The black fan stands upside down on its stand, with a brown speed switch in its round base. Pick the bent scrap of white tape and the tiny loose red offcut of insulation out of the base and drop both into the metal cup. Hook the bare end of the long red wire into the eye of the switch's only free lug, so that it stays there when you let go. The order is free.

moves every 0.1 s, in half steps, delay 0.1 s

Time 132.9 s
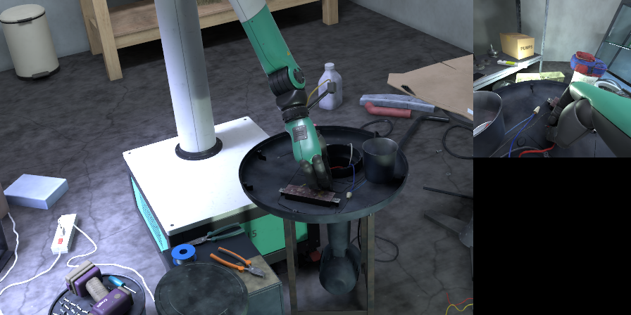C531 R534713564534594496479503402000t521543653i524572655m509554593

R502500501t501500500i499507501
R502498501500498500500i499508501
R502496501
R502494500
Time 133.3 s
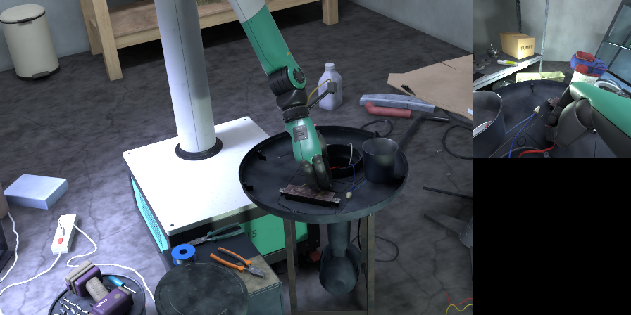C531 R534713564534594496479503402001t521543653i524574655m509554593

R503488497i499505501
R501482498
R501476498i499502501
R500476500
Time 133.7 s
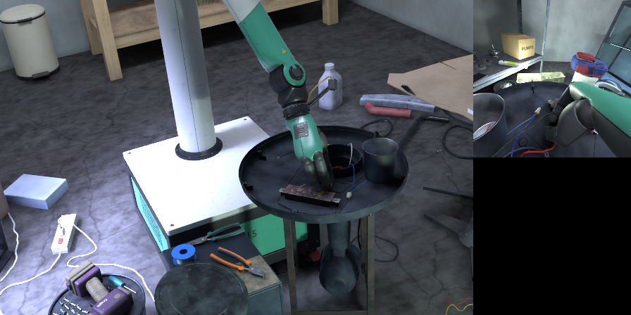C531 R534710564534594496480504402003t522543653i523578656m509554593

R498480500500496502500i501496499
R500486500501490506500i501495499
R502492500504486509500i501495499
R502494500504484509500
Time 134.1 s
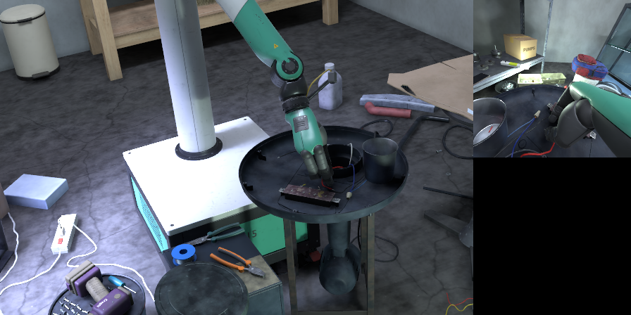C531 R534706564532595498483504402002t522543653i524576655m509554593

R500496500502482510500
R500496500502482510500
R500498500504482509500
R500498500504480509500
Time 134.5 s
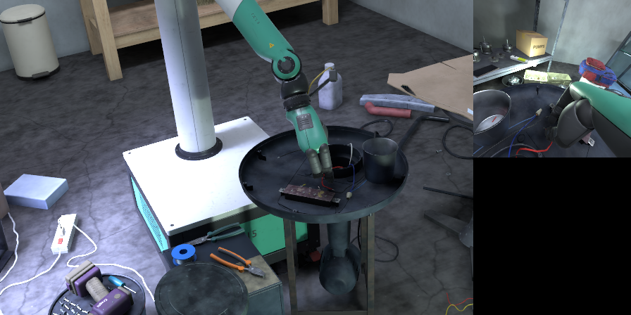C531 R534705564523597505497506400000t522543653i524573655m509554593

R500498498502480508500
R500498498502480508500
R500498500503480505500
R500496500503480505500
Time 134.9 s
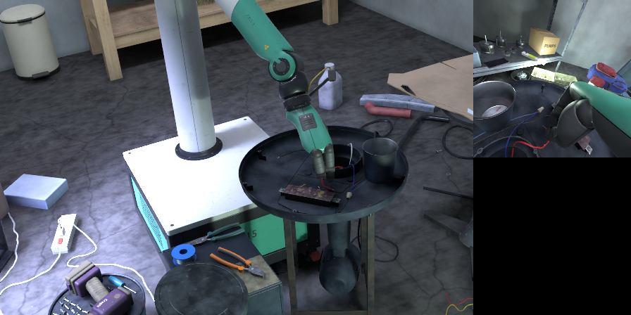C531 R534705564516598511512509401000t522543653i524573655m509554593

R498498500501478506500
R500498500501478504500
R500498500499478502500
R500498502499478502500
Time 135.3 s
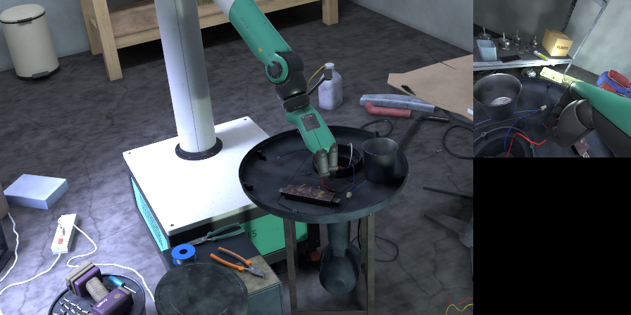C531 R533704565511598514528511404000t522543653i524573655m509554593

R499500502499478502500
R498500500499478502500
R500500502497478503500
R500500502496478501500
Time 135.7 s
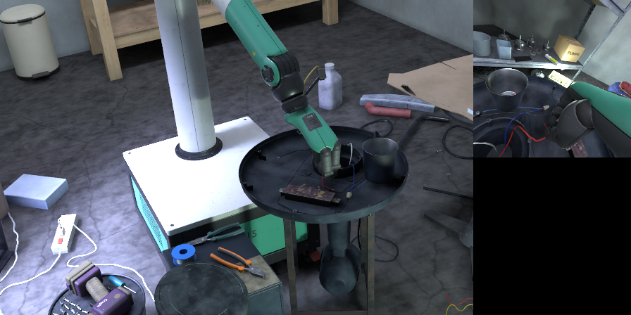C531 R533704565507599514541510410000t522543653i524573655m509554593

R499500502494478501500
R499500502494478501500
R499500502494480501500
R499500502492480500500
